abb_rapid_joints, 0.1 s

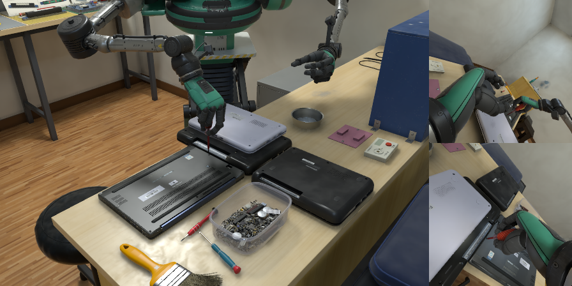R joints 69 44 -72 110 59 -66 16, 490 -70 100, -3 -12 -99, 68 72 -11, 9, tips 15 33 124, 24 58 125, 6 56 125, -10 43 56, -22 42 51. L joints -66 59 31 138 41 22 95, 363 211 207, 37 -93 -2, -93 -36 -3, 42, tips 15 -18 124, 23 -75 126, 6 -75 125, -10 -40 66, -21 -39 60. Torso joints 228. Base. Camera 1373 -137 584, -85 8 -51, 11 99 -2
T_ROB_R: MoveAbsJ [69.1,44.5,-71.6,110.0,58.8,-65.5,15.6], vmax, fine, tool0;
T_ROB_R: g_MoveTo 9.5;
T_ROB_R: Set_thumb [15.1,32.7,124.2];
T_ROB_R: Set_index [23.6,58.0,125.3];
T_ROB_R: Set_middle [5.9,56.4,124.8];
T_ROB_R: Set_ring [-9.8,43.5,55.8];
T_ROB_R: Set_little [-21.6,42.3,50.5];
T_ROB_L: MoveAbsJ [-66.2,58.5,31.3,137.6,41.0,22.2,94.9], vmax, fine, tool0;
T_ROB_L: g_MoveTo 41.8;
T_ROB_L: Set_thumb [14.5,-18.1,124.5];
T_ROB_L: Set_index [23.2,-74.8,125.6];
T_ROB_L: Set_middle [5.9,-74.9,125.4];
T_ROB_L: Set_ring [-10.2,-40.4,66.1];
T_ROB_L: Set_little [-21.4,-38.8,59.6];
Set_torso [228.0];
Set_base [0.0,0.0,0.0];

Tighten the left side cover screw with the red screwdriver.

T_ROB_R: MoveAbsJ [70.5,43.6,-70.7,102.1,79.3,-63.3,-23.1], vmax, fine, tool0;
T_ROB_R: g_MoveTo 0.6;
T_ROB_R: Set_thumb [17.7,48.7,119.2];
T_ROB_R: Set_index [21.6,47.7,121.3];
T_ROB_R: Set_middle [5.9,53.2,123.6];
T_ROB_R: Set_ring [-9.9,43.6,55.7];
T_ROB_R: Set_little [-21.2,42.4,50.5];
T_ROB_L: MoveAbsJ [-66.1,58.6,31.3,137.5,41.0,22.2,94.9], vmax, fine, tool0;
T_ROB_L: g_MoveTo 42.0;
T_ROB_L: Set_thumb [14.6,-18.2,124.5];
T_ROB_L: Set_index [23.2,-74.9,125.5];
T_ROB_L: Set_middle [5.9,-75.0,125.4];
T_ROB_L: Set_ring [-10.2,-40.5,65.6];
T_ROB_L: Set_little [-21.1,-38.8,59.6];
